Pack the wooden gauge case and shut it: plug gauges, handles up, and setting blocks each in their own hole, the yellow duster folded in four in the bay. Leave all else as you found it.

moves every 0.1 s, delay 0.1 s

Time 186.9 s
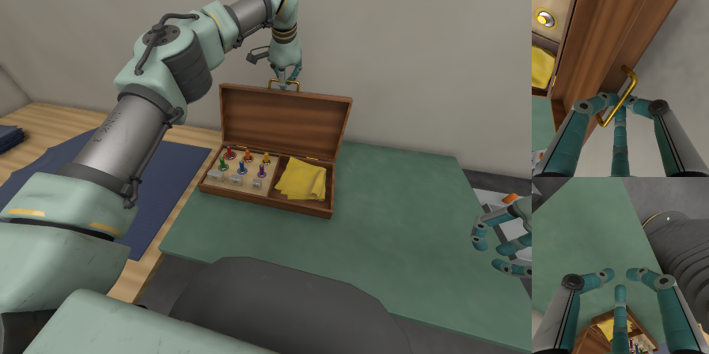C548 R603588284500600500403500474021t500482646i516509646m484509647e646540230 L518570411510591540427480566003t500509646i509495647m491495647e467531335 E515548

Lt500496500i495503500m505503500
L497500496t500497499i496502498m503502498
L496500492500501499500t500493497i491505495m508505495
L493497483499500499500t500489494i487508491m513507492
L491494473t500488494i487508492m513508492e473500504
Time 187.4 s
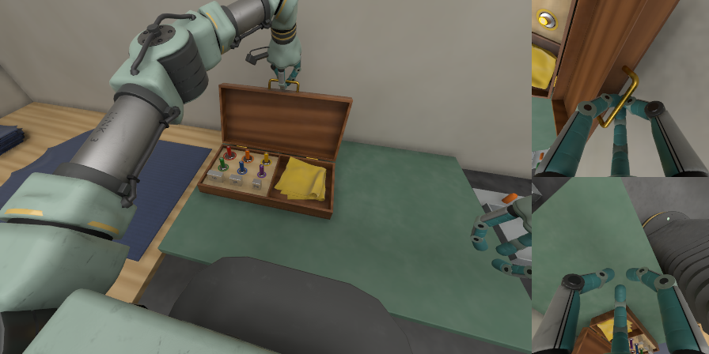C548 R602588284500600500403500474021t500482646i516509646m484509647e646540230 L518570410511591540428480566000t500507647i506496647m493496647e465531335 E515548

L488491460498500500500e463499502
L485491450
L484494444498500501500
L484498442497500501500
L484504442i487508492
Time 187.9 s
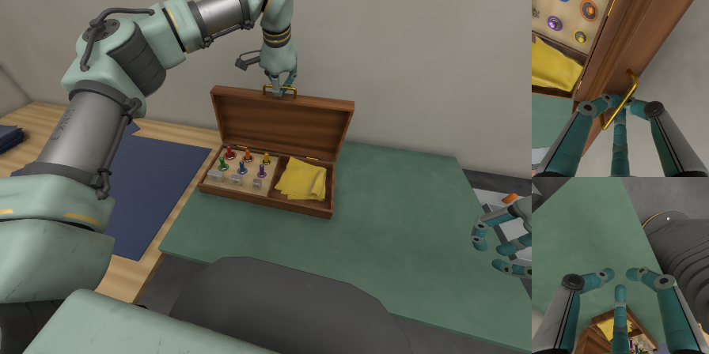C548 R603588284500600500403500474021t500482646i516509646m484509647e646540230 L513568391510592538428481566000t500506647i506496647m494496647e448530336 E515548

L484509443497500500500
L484514444497500500500
L485519446496500501500
L486524448
L487529451497500501500
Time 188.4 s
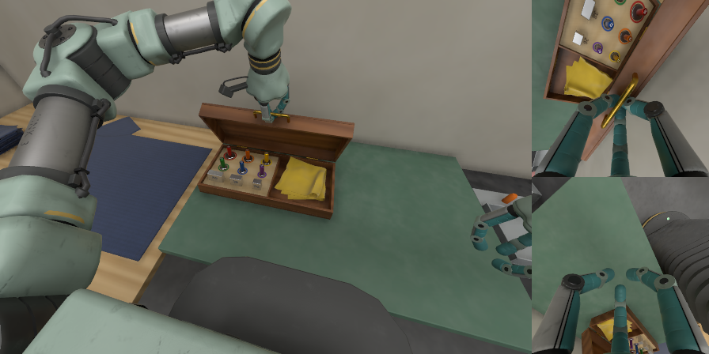C548 R603588284500600500403500474021t500482646i516509646m484509647e646540230 L506574366509593535428482567000t500506647i506496647m494496647e433531334 E515548

L487534454497500500500
L488537456497500500500
L489540460497500501500
L490542464497501501500
L492542470
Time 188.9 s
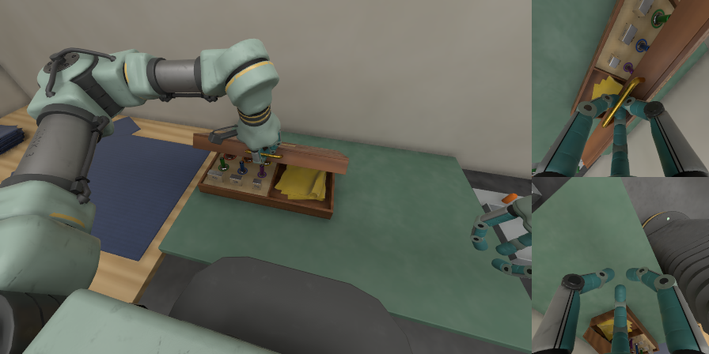C548 R603588284500600500403500474021t500482646i516509646m484509647e646540230 L501590346508595531428484567000t500506647i506496647m494496647e427540335 E515548

L493539475498500500500t500492496i490506494m509506495
L494534481498500500500t500495497i493504496m506504497
L495529485498500500500
L496525489t500494497i492505496m507505496
L497521491499500500500t500493497i491506495m508505495
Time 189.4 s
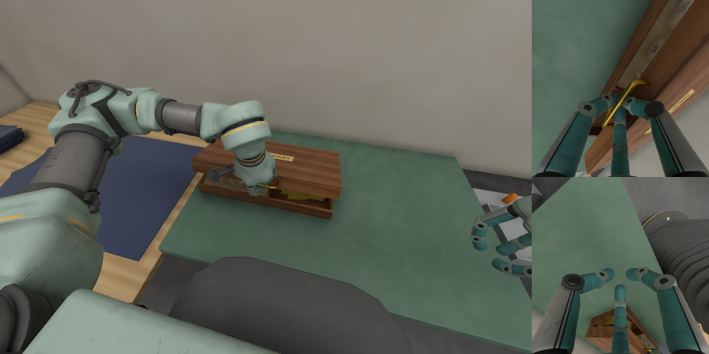C548 R603588284500600500403500474021t500482646i516509646m484509647e646540230 L499607337508595529428486568000t500506647i506496648m493496647e425552335 E515548

L497517493t500491496i490506494m509506495
L498515494i489507493m510506494
L498512495499500500500t500490495i488507492m512507493
L498510495t500489494i487508491m513508492
L498507496
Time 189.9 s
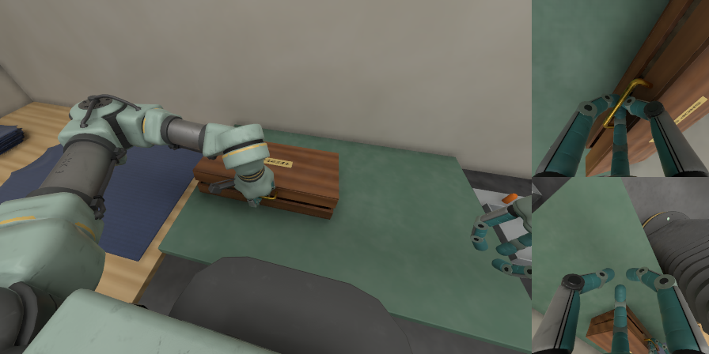C549 R603588284500600500403500474021t500482646i516509646m484509647e646540230 L498616335508596528428487568000t500506647i506496648m494496647e425558335 E515548

L498506496
L498505496
L498504496
L498503496499500501500
L498502497
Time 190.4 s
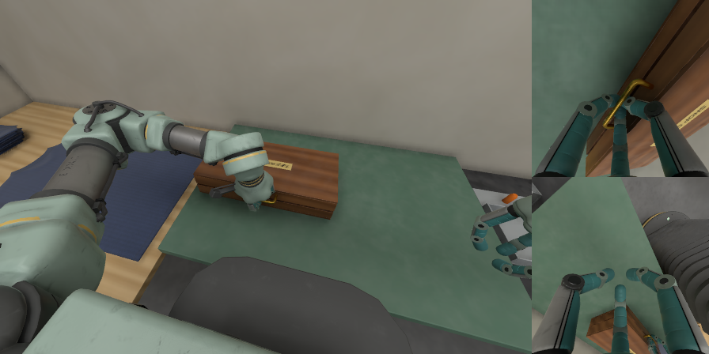C549 R603588284500600500403500474021t500482646i516509646m484509647e646540230 L498619334508596527428487568000t500506647i506496647m494496647e425561334 E515548

L499502497
L499501497
L498501497
L498501497m512507492
L498501496
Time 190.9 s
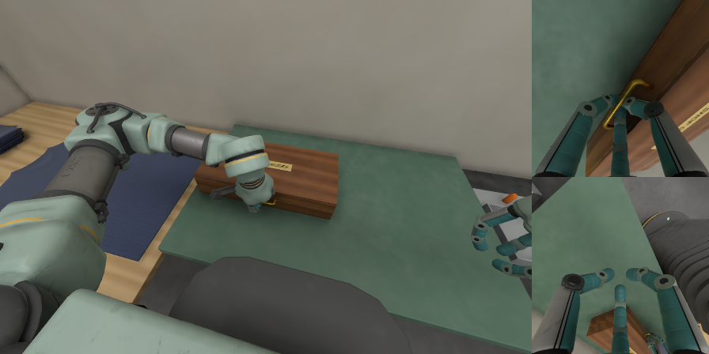C549 R603588284500600500403500474021t500482646i516509646m484509647e646540230 L498621334508596527428487568000t500506647i506496647m494496647e426562334 E515548

L498502496
hold
L498501497
hold
hold
L499499499500500500500
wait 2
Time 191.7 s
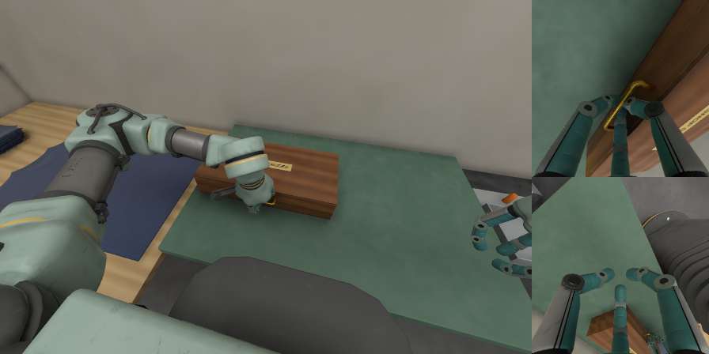C548 R603588284500600500403500474021t500482646i516509646m484509647e646540230 L498621334508596527428487568000t500506647i506497647m494496647e425563335 E515548

hold
L499499499
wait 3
Li488507492
Lt500496496i494504495m506503495
Lt500506498i504498498m496498498
Lt500512500i510494500m490494500
Lt500512501m490494501
Lt500509501i508495501
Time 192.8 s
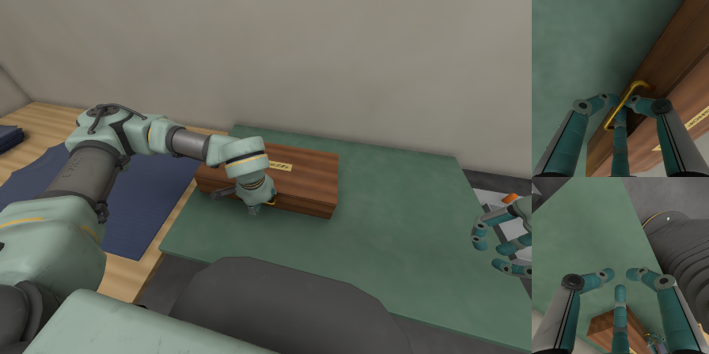C548 R603588284500600500403500474021t500482646i516509646m484509647e646540230 L498621334507596527428487568011t500514646i511494646m489493646e426563335 E515548

Lt500503500
hold
L499498499
L499495498
L499491496500500501500
L498483494
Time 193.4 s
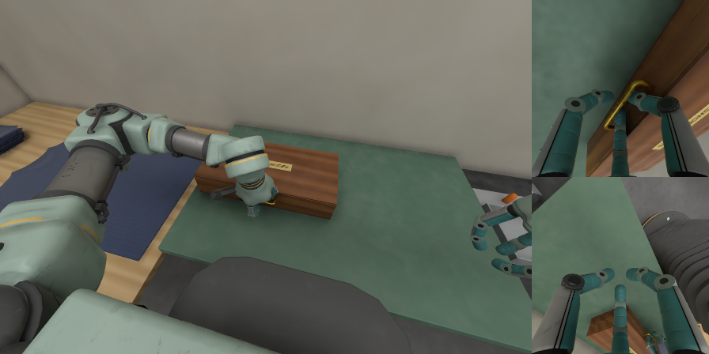C548 R603588284500600500403500474021t500482646i516509646m484509647e646540230 L498621334507596527428487568023t500520647i517490647m484490647e426562335 E515548

L497475493499500501500
L493467494497500500500
L487461496494500501500
L479456501490500502500
L473453505486500504500
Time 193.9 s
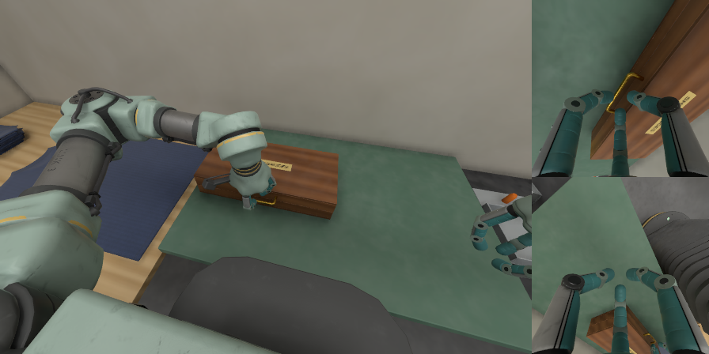C548 R603588284500600500403500474021t500482646i516509646m484509647e646540230 L495608332506597522429488569023t500520647i517490647m483490647e424555335 E515548

L471454507485500504500
L473457507486500504500
L479466505489500503500
L485475503492500502500
L491487500
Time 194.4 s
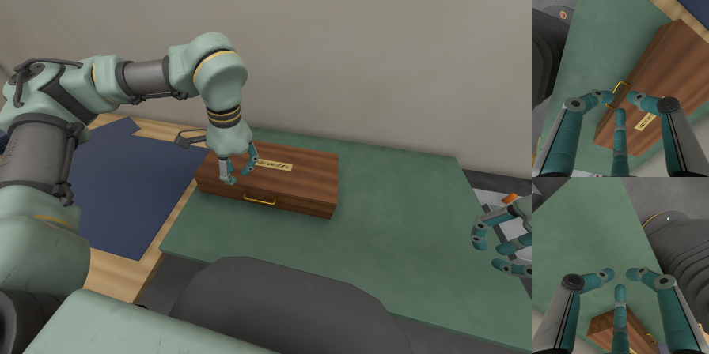C548 R603588284500600500403500474021t500482646i516509646m484509647e647540230 L484590334501600502429499570023t500520647i517490647m483490647e415543331 E515548

L496494500
hold
hold
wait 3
L500500499
hold
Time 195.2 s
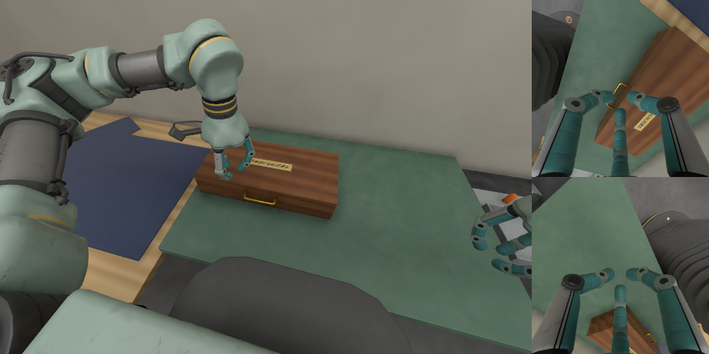C548 R603588284500600500403500474021t500482646i516509646m484509647e646540230 L483588334500600500429500570023t500520647i517490647m483490647e414541330 E515548

hold
hold
hold
hold
hold
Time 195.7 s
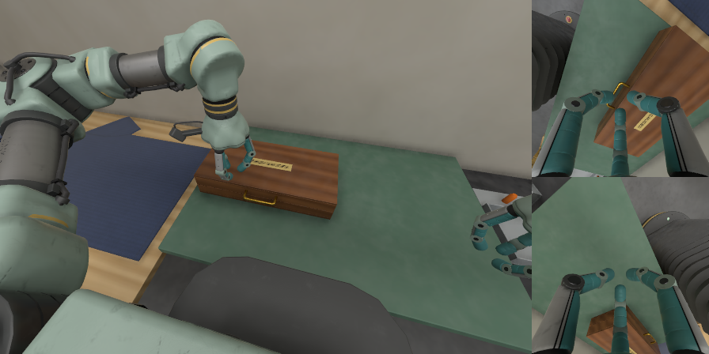C548 R603588284500600500403500474021t500482646i516509646m484509647e646540230 L483588334500600500429500570023t500520647i517490647m483490647e414541330 E515548

hold
hold
hold
hold
hold
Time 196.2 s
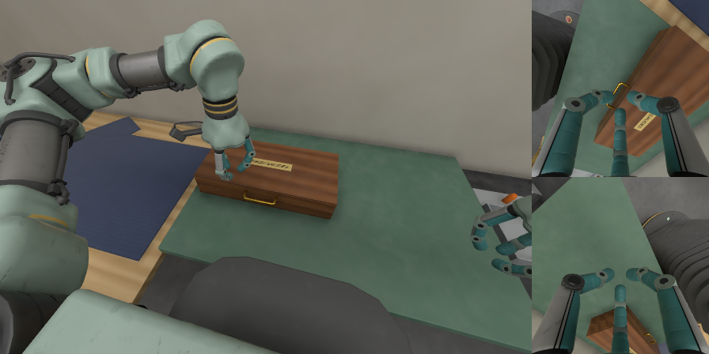C548 R603588284500600500403500474021t500482646i516509646m484509647e646540230 L483588334500600500429500570023t500520647i517490647m483490647e414541330 E515548

done
